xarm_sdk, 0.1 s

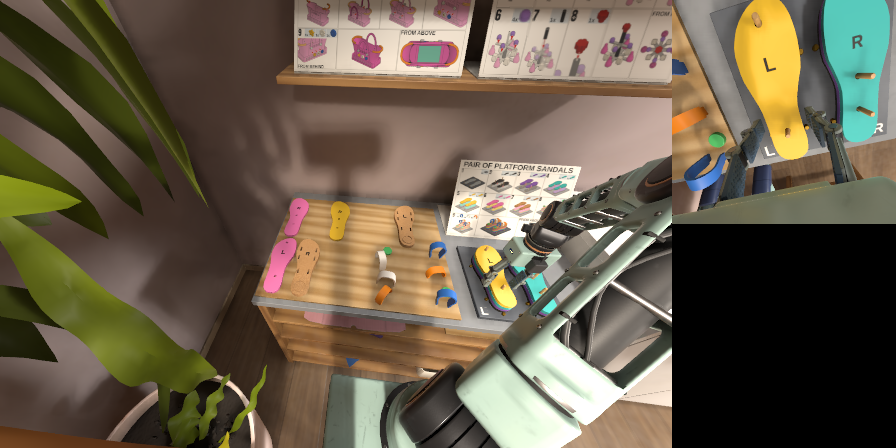R 432 -330 69, 0 0 -100, 2 -100 0, 73. Base. Camera 0 144 714, 69 8 -72, 12 -99 0
arm.set_servo_cartesian([431.6, -330.5, 68.5, 179.8, -0.1, 0.9])
arm.set_gripper_position(448)
base.move(0.0, 0.0, 0.0)

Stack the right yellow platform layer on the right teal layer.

arm.set_servo_cartesian([433.0, -329.3, 74.5, 179.8, -0.2, 0.9])
base.move(-0.1, -0.3, 0.0)
